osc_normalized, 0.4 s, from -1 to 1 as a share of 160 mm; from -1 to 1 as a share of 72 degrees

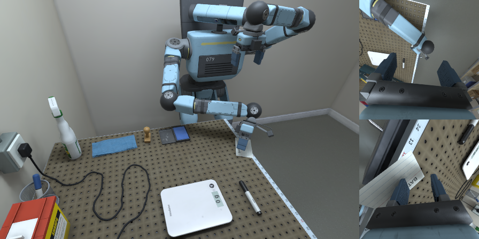R 703 -113 31, 43 -38 -82, 62 -53 58, 51. L 572 -103 388, 0 0 -100, 0 100 0, 94. Camera 1247 -561 651, -78 21 -59, 25 97 2

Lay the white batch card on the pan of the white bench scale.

[-0.005, 0.018, 0.000, 0.004, -0.004, -0.019, -0.09, 0.000, 0.000, 0.000, 0.000, 0.000, 0.000, -1.00]
